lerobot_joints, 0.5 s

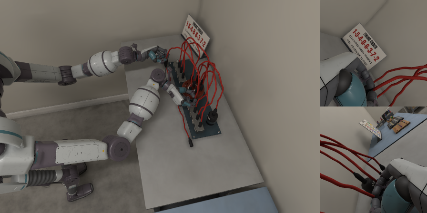R joints 78 8 -46 69 -34 -104 168, 958 -190 910, 87 -37 -32, -43 -89 -13, 0, tips 23 44 133, 27 70 136, 9 56 78. L joints 60 23 -24 96 15 -42 105, 938 114 958, 59 -77 -24, -77 -63 12, 0, tips 23 -46 133, 27 -71 136, 9 -56 78. Torso joints 417. Base. Camera 491 -655 1835, 24 47 -85, 89 -46 0
{"right_j1.pos": 77.8, "right_j2.pos": 8.4, "right_j3.pos": -46.3, "right_j4.pos": 68.7, "right_j5.pos": -33.9, "right_j6.pos": -103.7, "right_j7.pos": 168.1, "right_grip.pos": 0, "right_thumb_x.pos": 22.5, "right_thumb_y.pos": 44.2, "right_thumb_z.pos": 133.1, "right_index_x.pos": 27.1, "right_index_y.pos": 70.2, "right_index_z.pos": 135.7, "right_middle_x.pos": 8.7, "right_middle_y.pos": 56.1, "right_middle_z.pos": 78.0, "left_j1.pos": 59.9, "left_j2.pos": 22.9, "left_j3.pos": -24.2, "left_j4.pos": 95.8, "left_j5.pos": 15.4, "left_j6.pos": -41.7, "left_j7.pos": 105.2, "left_grip.pos": 0, "left_thumb_x.pos": 23.5, "left_thumb_y.pos": -45.6, "left_thumb_z.pos": 133.0, "left_index_x.pos": 27.0, "left_index_y.pos": -71.5, "left_index_z.pos": 135.8, "left_middle_x.pos": 8.8, "left_middle_y.pos": -56.0, "left_middle_z.pos": 78.4, "t1.pos": 416.7, "forward.pos": 0.0, "left.pos": 0.0, "turn_left.pos": 0.0}

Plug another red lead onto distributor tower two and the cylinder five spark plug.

{"right_j1.pos": 77.0, "right_j2.pos": 8.1, "right_j3.pos": -46.3, "right_j4.pos": 68.3, "right_j5.pos": -34.3, "right_j6.pos": -103.2, "right_j7.pos": 168.9, "right_grip.pos": 0, "right_thumb_x.pos": 25.5, "right_thumb_y.pos": 56.2, "right_thumb_z.pos": 128.1, "right_index_x.pos": 29.1, "right_index_y.pos": 59.2, "right_index_z.pos": 129.7, "right_middle_x.pos": 8.8, "right_middle_y.pos": 56.1, "right_middle_z.pos": 79.0, "left_j1.pos": 59.9, "left_j2.pos": 22.9, "left_j3.pos": -24.3, "left_j4.pos": 95.7, "left_j5.pos": 15.5, "left_j6.pos": -41.7, "left_j7.pos": 105.2, "left_grip.pos": 0, "left_thumb_x.pos": 25.0, "left_thumb_y.pos": -52.5, "left_thumb_z.pos": 129.9, "left_index_x.pos": 28.2, "left_index_y.pos": -64.4, "left_index_z.pos": 132.6, "left_middle_x.pos": 8.9, "left_middle_y.pos": -56.4, "left_middle_z.pos": 77.9, "t1.pos": 416.8, "forward.pos": 0.0, "left.pos": 0.1, "turn_left.pos": 0.0}
